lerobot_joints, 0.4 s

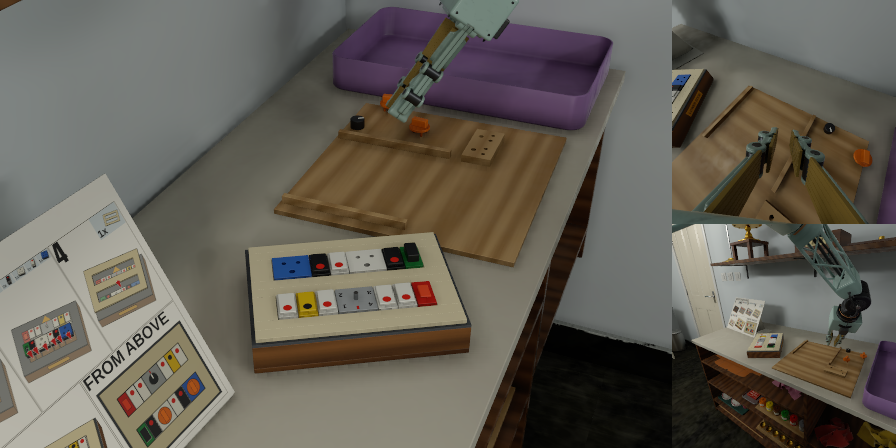R joints 26 63 69 51 44 -87, 1063 -314 107, 46 37 -81, 44 -88 -15, 25. Torso joints 176. Base. Camera 614 936 758, 35 -75 -56, -91 -41 -1
{"j1.pos": 26.5, "j2.pos": 62.9, "j3.pos": 68.8, "j4.pos": 50.5, "j5.pos": 43.6, "j6.pos": -86.9, "grip.pos": 14, "t1.pos": 175.5, "forward.pos": 0.0, "left.pos": 0.0, "turn_left.pos": 0.0}

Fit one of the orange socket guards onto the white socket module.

{"j1.pos": 27.0, "j2.pos": 69.7, "j3.pos": 49.2, "j4.pos": 28.5, "j5.pos": 46.3, "j6.pos": -58.8, "grip.pos": 14, "t1.pos": 175.5, "forward.pos": 0.0, "left.pos": 0.1, "turn_left.pos": 0.0}
